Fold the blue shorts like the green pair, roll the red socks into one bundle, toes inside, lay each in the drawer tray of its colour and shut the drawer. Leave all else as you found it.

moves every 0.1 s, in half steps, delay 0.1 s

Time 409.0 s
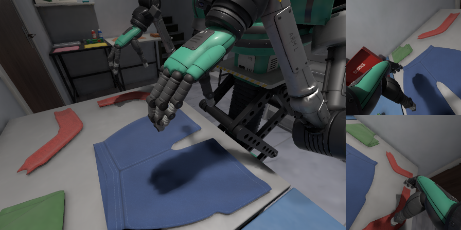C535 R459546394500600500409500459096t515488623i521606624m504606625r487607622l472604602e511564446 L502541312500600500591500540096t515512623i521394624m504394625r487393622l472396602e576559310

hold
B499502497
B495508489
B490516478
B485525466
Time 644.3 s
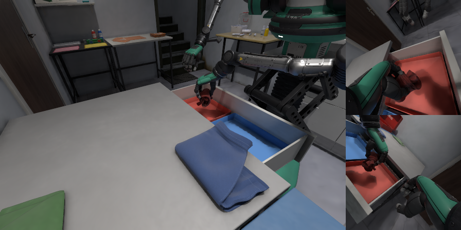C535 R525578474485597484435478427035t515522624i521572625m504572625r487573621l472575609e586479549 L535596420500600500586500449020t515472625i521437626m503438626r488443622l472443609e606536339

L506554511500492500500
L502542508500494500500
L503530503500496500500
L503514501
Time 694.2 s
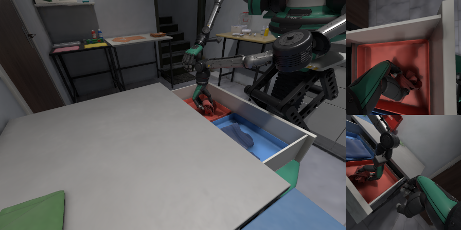C535 R525578474485597484435478427035t515522624i521572625m504572625r487573621l472575609e586479549 L541613428555579473572439466017t515473625i521441626m504442626r487447622l472446609e590534375

L489506506501500502500
L489506506501500504500
L489506506
L489506506
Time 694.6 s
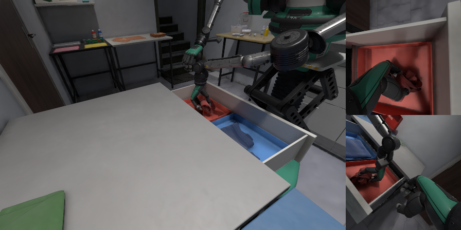C535 R525578474485597484435478427035t515522624i521572625m504572625r487573621l472575609e586479549 L538614429553580474573441465017t515473625i521441626m504442626r487447622l472446609e589534379

L489506506501500502500
L491504505501500504500
L490502503
L492502502
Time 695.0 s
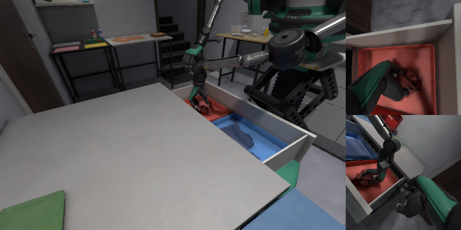C535 R525578474485597484435478427035t515522624i521572625m504572625r487573621l472575609e586479549 L536615430552581474574442465017t515473625i521441626m504442626r487447622l472446609e589534382

L495502504
hold
hold
L499498498
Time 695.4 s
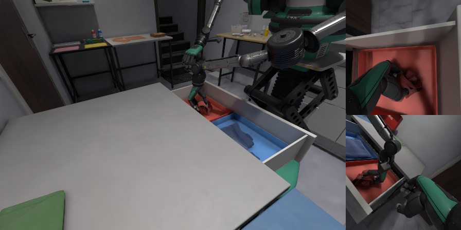C535 R525578474485597484435478427035t515522624i521572625m504572625r487573621l472575609e586479549 L535615430552581475574442465017t515473625i521441626m504442626r487447622l472446609e589534383

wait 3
Lt500501500i500496500m500495500r500494501l499494502
Lt500512501i501482501m500486501r500484502l497482503
Lt500521500i500472500m500476500r500466500l499472501
Lt500520499i500476499m500475499r501473499l502476498
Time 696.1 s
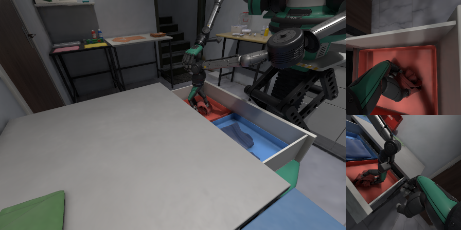C535 R525578474485597484435478427035t515522624i521572625m504572625r487573621l472575609e586479549 L535615430552581475574442465042t515484625i521427626m504427626r487429624l470427612e589534383

Li500482499m500483499l503484497
Li500483499m500487500r500491498l502491497
Lt500502500i500483499m500488500r500493499
Li500482498m500488500r500494499l500495498
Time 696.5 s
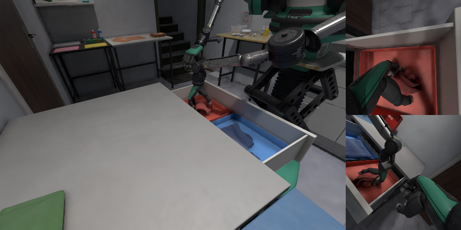C535 R525578474485597484436478427035t515522624i521572625m504572625r487573621l472575609e586479549 L535614430552582475574442465065t515496624i521418626m504415625r488411621l473412610e589534383

Li500482498m500488500r500495500
Li500481498m500488500
Li500481497m500488500l499496499
Li500481497
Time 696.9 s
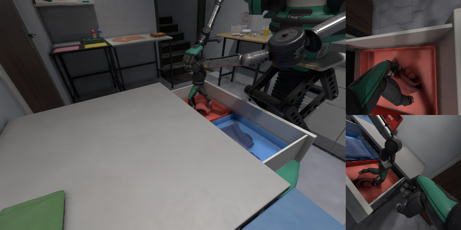C535 R525578474485597484436478427035t515522624i521572625m504572625r487573621l472575609e586479549 L535614430551582475574443465069t515497624i521415625m504411624r488408621l474411609e589534382

Li500480497m500489501r499497500
Li501480498m500489501
Lm500489501
Li501480497m500489501r500499500
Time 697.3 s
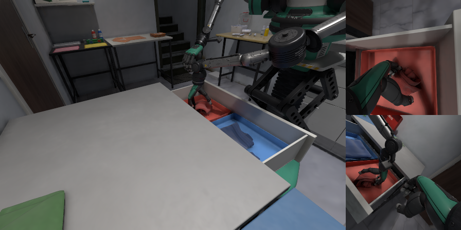C535 R525578474485597484436478427035t515522624i521572625m504572625r487573621l472575609e586479549 L535614431551582475574443465071t515497624i521413625m504410625r487407622l473408608e589533382

Li501479496r500501500
L502512499r500503500
L501510497i501478496
L501510497
L501510497
L504510499m499491500
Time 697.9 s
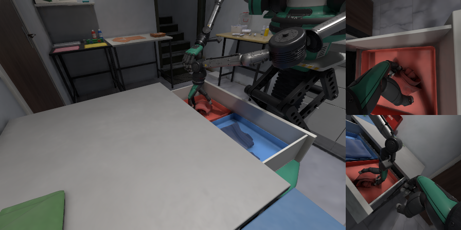C535 R525578474485597484436478427035t515522624i521572625m504572625r487573621l472575609e586479549 L535613430551582475574443464073t515497624i521410626m504408626r487409622l473408608e589533382

L504508499
Lm499493500
L501508497m500494500
L501508497i501484496m500496500
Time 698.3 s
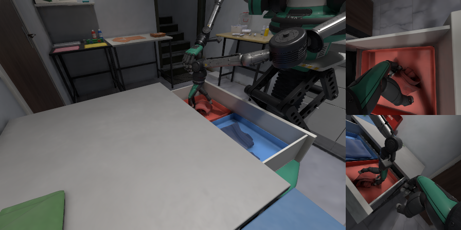C535 R525578474485597484436478427035t515522624i521572625m504572625r487573621l472575609e586479549 L535613430551582475574443465076t515497624i521406625m504406626r487409622l473408608e589533381

L503506497i501485496m500497500
L503506497499498498500i500487497m500498500
L501504497501500502500m500499500
L501502497501500504500i500490498m500501500
L501500497505500509500i500492498m500504500
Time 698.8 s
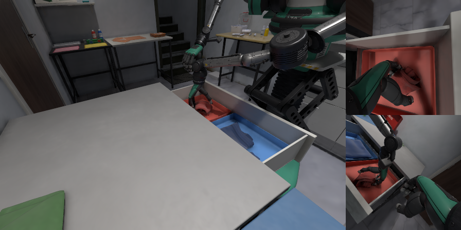C535 R525578474485597484435478427035t515522624i521572625m504572625r487573621l472575609e586479549 L535612430551583476575444464079t515497624i521403625m504404626r487409622l473408608e589534379

L501498497507498515500i500495499m500505500
L504496499508498518500i500501500m500504500
L504494501509500520500i500509502
L504494499511500522500i500512502e512500452
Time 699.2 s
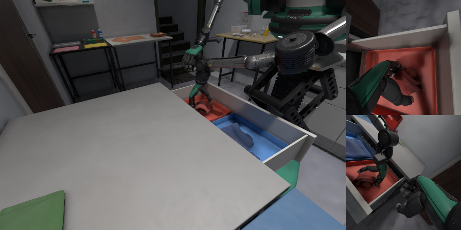C535 R525578474485597484435478427035t515522624i521572625m504572625r487573621l472575609e586479549 L535612430541589480581454462079t515497624i521398624m504409626r487409622l473408608e591535369

L504492499511500522500
L503488497511500520500
L504486499510500518500i500502500
L503480497507500516500
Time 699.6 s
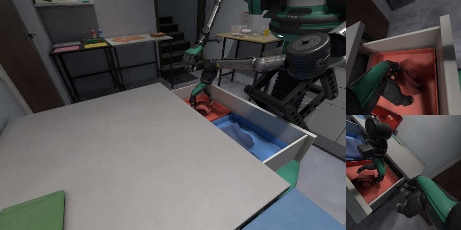C535 R525578474485597484435478427035t515522624i521572625m504572625r487573621l472575609e586479549 L536611430527595487586470459073t515497624i521409625m504409626r487409622l473408608e594535360

L504474499507500515500
L502466499506500511500
L500458500504500507500
L500454500
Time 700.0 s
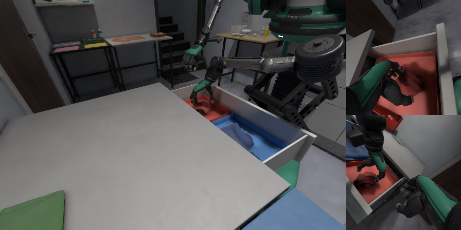C535 R525578474485597484435478427035t515522624i521572625m504572625r487573621l472575609e586479549 L536605430518598491588480458073t515497624i521410625m504409625r487409622l473408608e595535354

L500456500501500504500
L500462500
L500470500
L500482500
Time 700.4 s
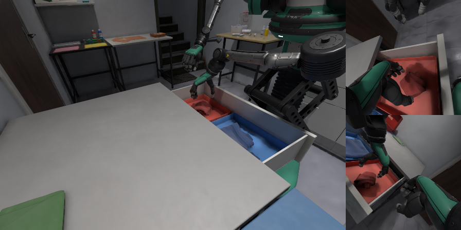C535 R525578474485597484435478427035t515522624i521572625m504572625r487573621l472575609e586479549 L536597430516598492589482458073t515497624i521410625m504409625r487409622l473408608e595532352

L500492500
hold
hold
hold
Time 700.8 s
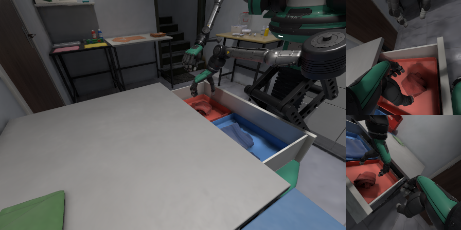C535 R525578474485597484435478427035t515522624i521572625m504572625r487573621l472575609e586479549 L536595430516598492589482458073t515497624i521410625m504409625r487409622l473408608e595532352

hold
Re494494496
Re489488491
Re486484488
Re486482488
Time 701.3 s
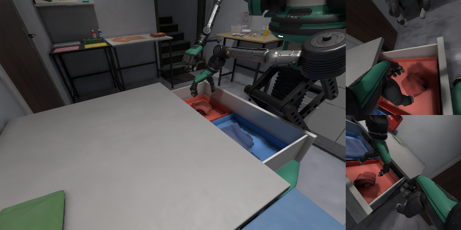C535 R525578474485597484435478427035t515522624i521572625m504572625r487573621l472575609e585478548 L536595430516598492589482458073t515497624i521410625m504409625r487409622l473408608e595532352

Rt500499500i500501500m500501500r500501500l500501500e485480486 Ll500499500
R507500502t500493500i500507500m500507500r500506500l500507500 L500492500t500506500i500494500m500495500r501494500l500495498e498492494
R520500508498500501500t500488500i500512500m500512500r500512500l501509500e511492503 L501484497503498501500t500511500i500489500m500489500r501490500l500492497e497490490
R535498516495500504500t500484500i500516500m500516500r500514500l501513500e529494512 L501468497503498503500t500514499i500486499m500486500r500489500l499489494
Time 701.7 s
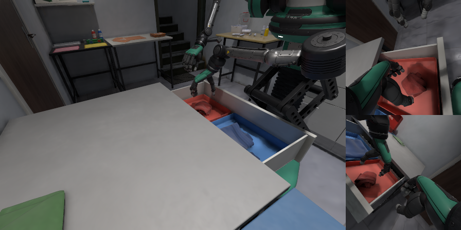C535 R526578475485597484435478427044t515518624i521576625m504576625r487577621l472579609e582475546 L536594430516598492589482458080t515500624i521406625m504406626r487405622l473405607e594532352

R550502524494500506500t500482500i500517500m500517500r500517500l500513498 L503458497502496506500r500493500l499493496
R562504528494500506500t500482500i500517500m500517500r500514500l500513496 L503444495502496508500r500494500l499494497
R569508530492500507500t500485499i500513500m500516500r500517500l500510496 L503442491502496508500
R568508528490500508500t500490499m500511500e510474492 L502442487502496508500
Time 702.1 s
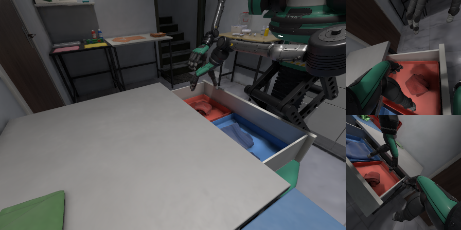C535 R536578479481596479436472428088t515495624i521599625m504598625r487597622l473595607e589472548 L536585429512599495591487460096t515512623i521394624m504394626r488394622l472398604e595529349

R565510525490500508500i500505499l499507496e499480492 L504448486504496507500m500499500
R559514521491500505500l499506497 L508456479505494509500
R556518516492500507500t500499500r500501500 L509462470503490510500
R554526512492500507500 L515466455503488510500
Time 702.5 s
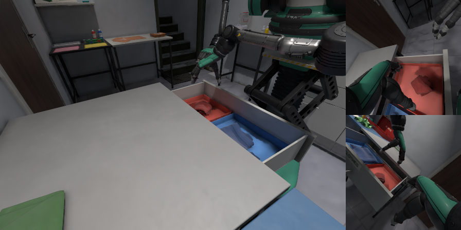C535 R549580484476593473438463431096t515488623i521605625m504606625r487606622l473602603e590468547 L537575426506600498593494463096t515512623i521394624m504394626r488393622l472396602e596526343

R555534507492500507500 L519470441503488510500
R552542498492502507500 L524474425503486510500e549486436
R548546493492502507500 L526478418502486508500e558482433
R540546487492502507500 L527482414501488508500e566484437
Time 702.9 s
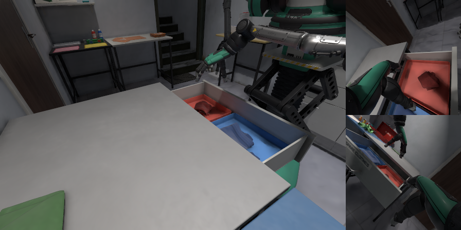C535 R559587484470590467440456434096t515488623i521605625m504606625r487607622l472604602e588476549 L541570413499600500596501472096t515512623i521394624m504394626r488393622l472396602e604524332

R530544484492500507500 L526486418501488510500e571486441
R523544480494500506500 L525492422501486508500
R516542478495502504500 L524494425502486506500
R512540477495502504500 L522494426500486506500
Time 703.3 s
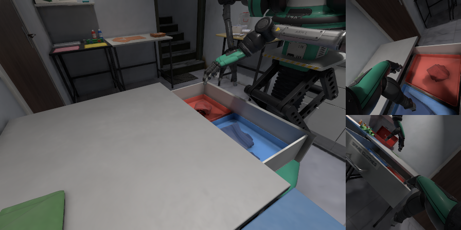C535 R565596481466586463442449436096t515488623i521605625m504606625r487607622l472604602e586491551 L545567397492600501598508481096t515512623i521394624m504394626r488393622l472396602e618521320

R512540477495502504500 L522496426500486506500
R512540477497500503500 L522498426500486506500
R511540475497502503500 L522498426500486506500
R509538476497502505500 L519498431500488506500
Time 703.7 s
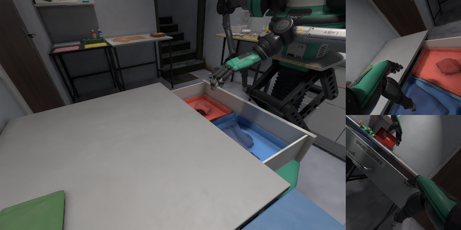C535 R568605475463584460443445439096t515488623i521605625m504606625r487607622l472604602e586506551 L550566380486599501599514492096t515512623i521394624m504394626r488393622l472396602e636518312

R510534478497502503500 L518500439499490504500
R507526483497500503500 L514498451501490504500
R506518485 L512500465501492504500
R504512492 L508500479
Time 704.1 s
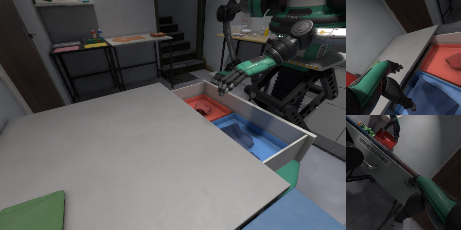C535 R569611471461582458444443441096t515488623i521605625m504606625r487607622l472604602e586515549 L553566370483599500599517499096t515512623i521394624m504394626r488393622l472396602e646514309

L503500491
hold
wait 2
R499500498
R494500496
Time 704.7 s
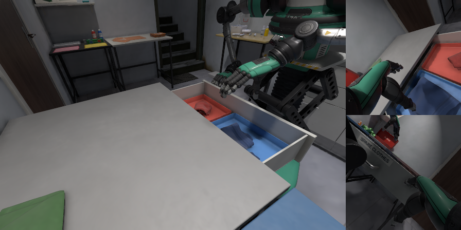C535 R569612471461582459444443441096t515488623i521605625m504606625r487607622l472604602e586516549 L553566369483598500598517499096t515512623i521394624m504394626r488393622l472396602e647514309

R487500492498502501500
R484500490
R484500490499504503500
R485500492
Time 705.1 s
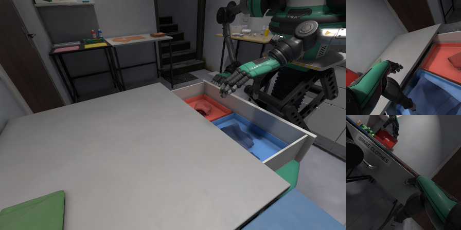C535 R567612469460582458443442442096t515488623i521605625m504606625r487607622l472604602e586517549 L553566369483598500598517499096t515512623i521394624m504394626r488393622l472396602e647514309

R485500492
R484500488498502501500
R479500486498504501500
R474500483r499503499
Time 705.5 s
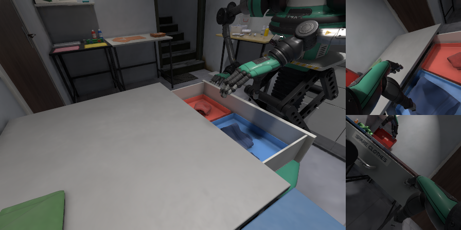C535 R564612468458581458443441443096t515488623i521605625m504606625r488605622l472604602e586519548 L554566369483598500598517499096t515512623i521394624m504394626r488393622l472396602e647514309

R471500482498504501500
R469502481498504501500r499504499
R466502480499504503500r499505499
R461500477499504503500r498505499
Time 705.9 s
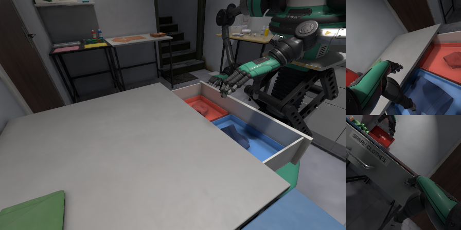C535 R559612464456580459442440445096t515488623i521605625m504606625r488605622l472604602e585521547 L554566369483598500598517499096t515512623i521394624m504394626r488393622l472396602e647514309

R458500476499506503500
R455500472498506501500r498506498
R453500471497506503500
R451500472497506503500r498507498
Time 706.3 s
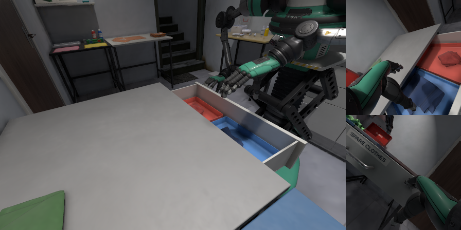C535 R552613460454579459441438448096t515488623i521605625m504606625r488605622l472604602e584524545 L554566369483598500598517499096t515512623i521394624m504394626r488393622l472396602e647514309

R451500472497508503500r498507498
R448500471497508503500
R450500470497508503500
R450500470499508503500r498507498
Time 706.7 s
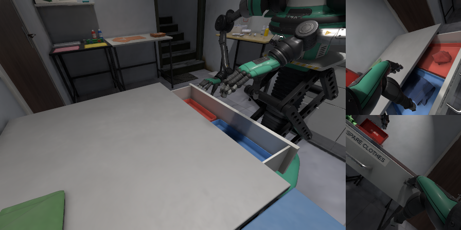C535 R542613454450576460440436453096t515488623i521605625m504606625r488606622l472604602e583530541 L554566369483598500598517499096t515512623i521394624m504394626r488393622l472396602e647514309

R451500472499506503500
R449500472497506503500r498507498e484522478
R451500472497506503500 Le497492499
R450500470497508505500
